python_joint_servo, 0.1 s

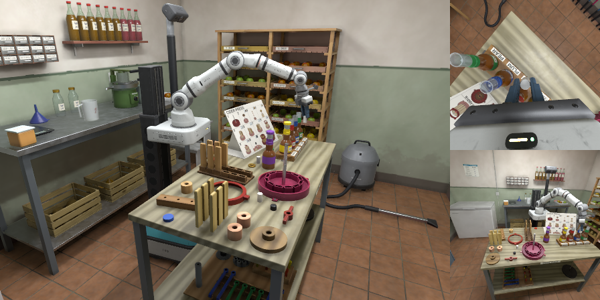R joints -11 49 61 10 56 145, 784 167 233, 21 18 -96, 66 -75 0, 21. Torso joints 518. Base. Camera 902 -1566 647, -32 88 -35, 94 34 0
arm.servo_j([-0.184, 0.863, 1.062, 0.174, 0.980, 2.527])
arm.gripper.move(0.021)
torso.move(0.518)
base.move(0.000, 0.000, 0.000)

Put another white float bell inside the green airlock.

arm.servo_j([-0.245, 0.813, 1.072, 0.174, 1.023, 2.517])
arm.gripper.move(0.020)
